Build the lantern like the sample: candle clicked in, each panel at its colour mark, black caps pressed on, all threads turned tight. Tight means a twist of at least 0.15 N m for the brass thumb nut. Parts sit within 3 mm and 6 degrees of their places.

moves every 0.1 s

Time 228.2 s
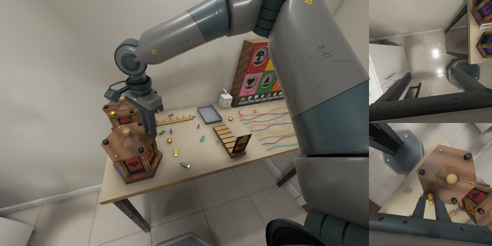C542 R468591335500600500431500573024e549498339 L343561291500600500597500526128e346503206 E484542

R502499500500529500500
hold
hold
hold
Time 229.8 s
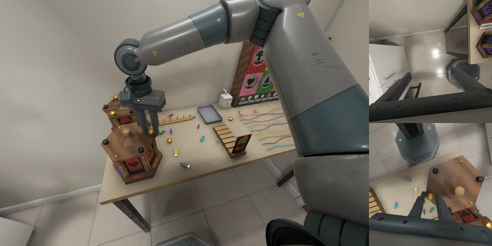C542 R468591335500600500401500513034e551504342 L343561291500600500597500526128e346503206 E484542

R501499499500428501500
R501499499500428501500
R501499500500428501500
R501500499500428500500
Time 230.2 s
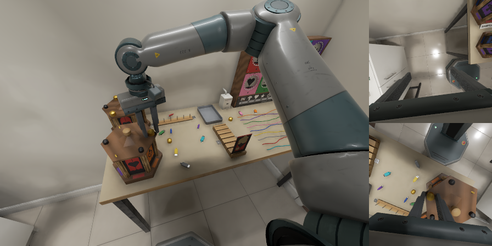C542 R468591335500600500421500439034e552511345 L343561291500600500597500526128e346503206 E484542

R501500499500428500500e499521509
R501499499500428500500
R501499499500428500500
R502499499500428500500
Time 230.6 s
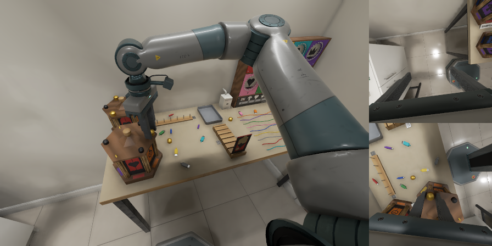C542 R468591335500600500488500401034e552518348 L343561291500600500597500526128e346503206 E484542

R502500500500428500500
R502499500500428500500e499519506
R501499499500428500500
R501499499500428500500
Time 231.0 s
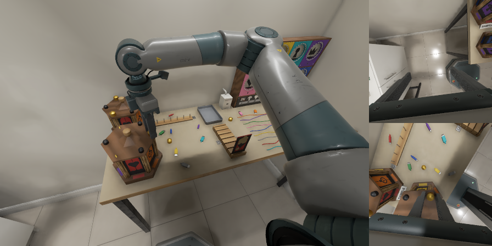C542 R468591335500600500562500422034e552524350 L343561291500600500597500526128e346503206 E484542

R501499499500428500500e498516504
R501500499500428500500
R501500500500428500500
R501500499500428500500
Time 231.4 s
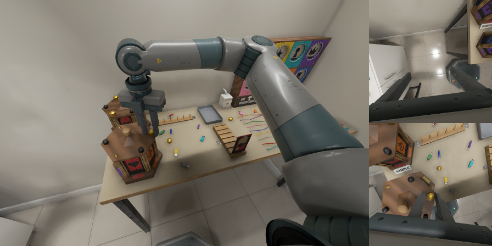C542 R468591335500600500599500489034e551529351 L343561291500600500597500526128e346503206 E484542

R501499499500428500500
R501499499500428500500e497514503
R501499500500428500500
R502499499500427500500
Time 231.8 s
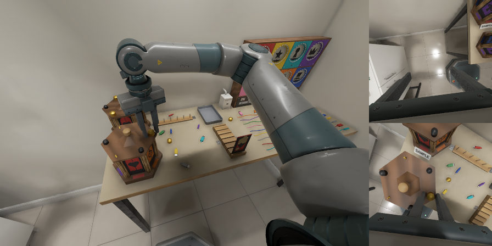C542 R468591335500600500577500563034e551534352 L343561291500600500597500526128e346503206 E484542

R501500499500427500500
R501499499500431500500
R501500499500450500500
hold
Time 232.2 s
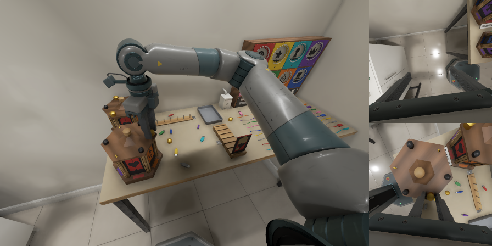C542 R468592335500600500520500598034e550539353 L343561291500600500597500526128e346503206 E484542

R502499499500488500500
R501499499500496500466
hold
R501499499
